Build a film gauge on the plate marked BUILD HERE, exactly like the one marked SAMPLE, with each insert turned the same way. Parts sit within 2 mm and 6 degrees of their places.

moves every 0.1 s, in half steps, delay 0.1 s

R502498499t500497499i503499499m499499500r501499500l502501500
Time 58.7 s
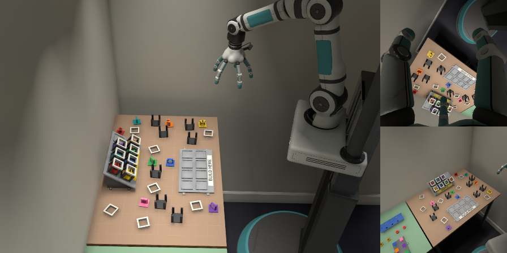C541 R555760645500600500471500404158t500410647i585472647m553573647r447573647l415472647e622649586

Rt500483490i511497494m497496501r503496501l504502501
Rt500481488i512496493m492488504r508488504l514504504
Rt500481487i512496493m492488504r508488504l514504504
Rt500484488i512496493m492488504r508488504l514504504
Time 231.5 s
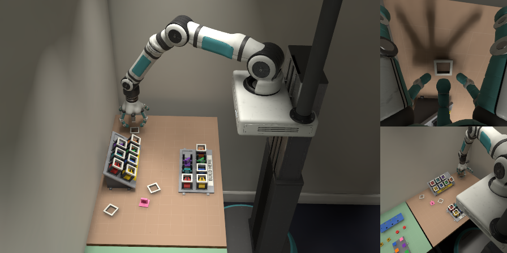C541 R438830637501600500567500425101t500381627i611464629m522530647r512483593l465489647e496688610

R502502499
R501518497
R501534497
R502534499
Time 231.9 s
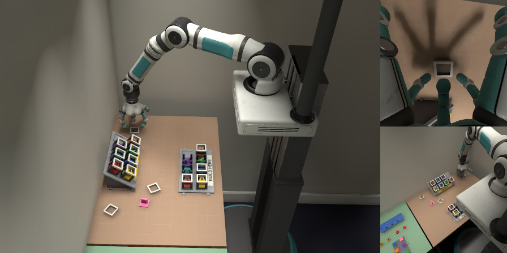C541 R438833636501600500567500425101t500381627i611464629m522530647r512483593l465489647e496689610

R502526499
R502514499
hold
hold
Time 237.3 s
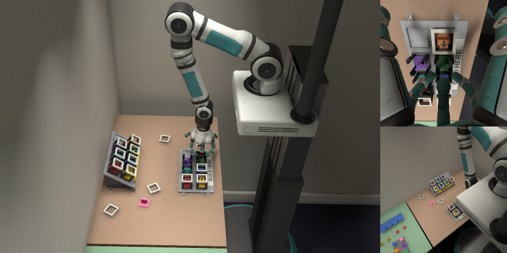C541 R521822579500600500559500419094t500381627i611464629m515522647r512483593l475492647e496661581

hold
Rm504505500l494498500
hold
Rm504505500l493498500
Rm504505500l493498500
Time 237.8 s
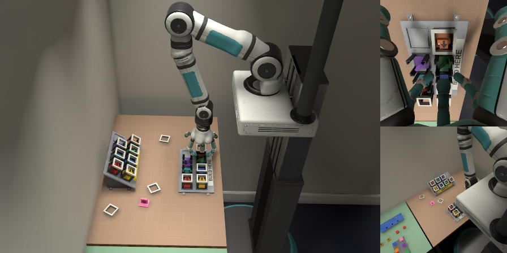C541 R521822579500600500559500419098t500381627i611464629m518525647r512483593l471490647e496661582

hold
hold
hold
hold
hold
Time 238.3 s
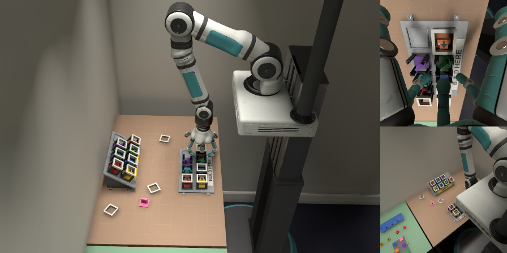C541 R521822579500600500559500419101t500381627i611464629m521529647r512483593l465489647e496661582

R489492490500514500500
R475486479500530500500
R463490469500544500500
R454498464500558500500
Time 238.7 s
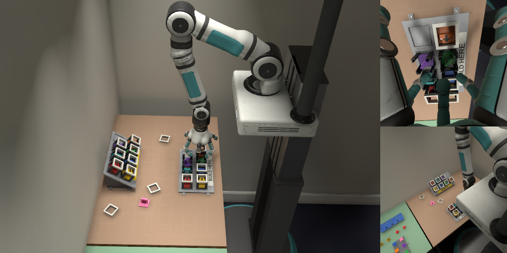C541 R517821575500600500546500411101t500381627i611464629m521529647r512483593l465489647e497659578

R452500463500568500500
R454500462500572500500
R454502464500574500500
R455502466500576500500
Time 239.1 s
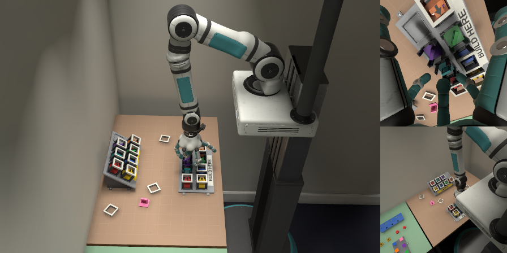C541 R508821568500600500502500400101t500381627i611464629m521529647r512483593l465489647e498657567

R457502469498576501500
R457502469498576501500
R460504470500574500500
R461508469500574500500
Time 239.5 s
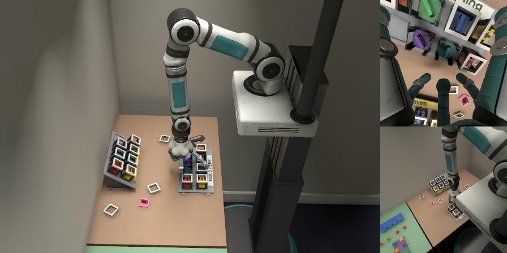C541 R497822559500600500441500419101t500381627i611464629m521529647r512483593l465489647e499657560

R463508469498572501500
R461508469498570501500
R461506474498566501500
R464506475500560500500
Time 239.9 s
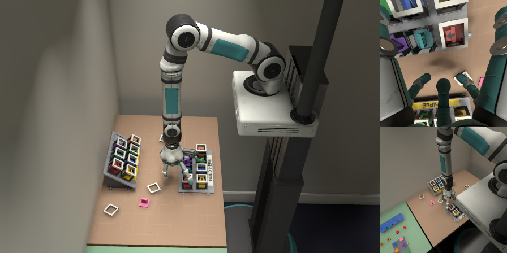C541 R488824552500600500407500462101t500381627i611464629m521529647r512483593l465489647e498660555

R465506472500558500500
R459506468503562501500
R455508466503566501500
R454510464500566500500
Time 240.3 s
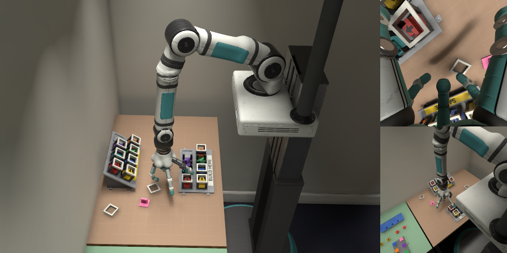C541 R481826546500600500400500500101t500381627i611464629m521529647r512483593l465489647e498663551

R459510468498554501500
R469514477498538501500
R479516483500524500500
R489510492500512500500
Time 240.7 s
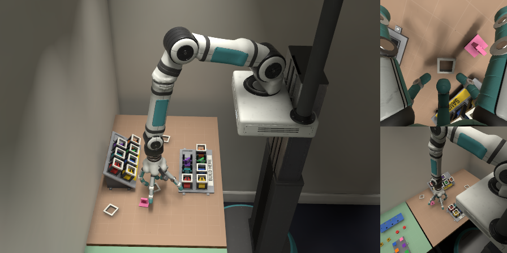C541 R471829539501600500408500540101t500381627i611464629m521529647r512483593l465489647e497668548

hold
hold
hold
hold
R504516503
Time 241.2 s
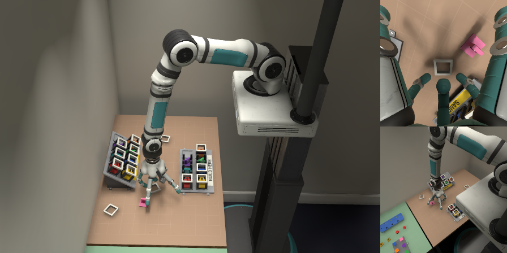C541 R470830537501600500411501545101t500381627i611464629m521529647r512483593l465489647e497670547

R504534503
R502536504
R501526502
R501514502
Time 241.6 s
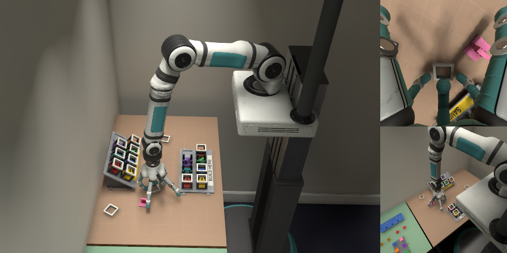C541 R470836538501600500411501545101t500381627i611464629m521529647r512483593l465489647e495675546

hold
hold
hold
Rm496495501l506502501
hold
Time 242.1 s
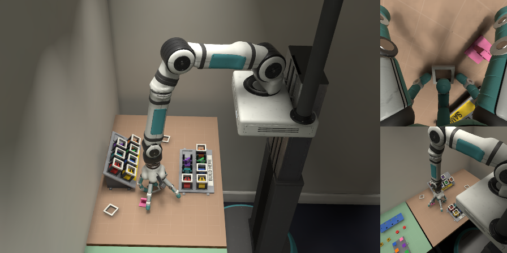C541 R470838538501600500411501545101t500381627i611464629m521529647r512483593l465489647e495677546

R503498501m496494500l507502500
Rm496495499l506502499
Rm496494498l507503498
Rm493492497l509504498
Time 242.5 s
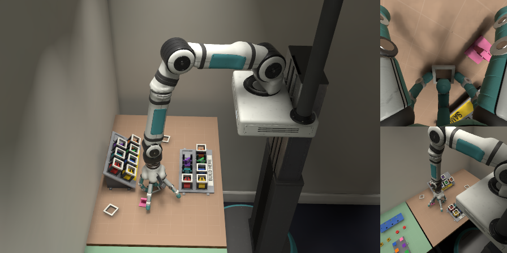C541 R470838538501600500411501545097t500381627i611464629m518525648r512483593l470490647e495677546

Rm493492497
Rm491492496l509505497
Rm490492495l510506496
Rm489492495l511507495
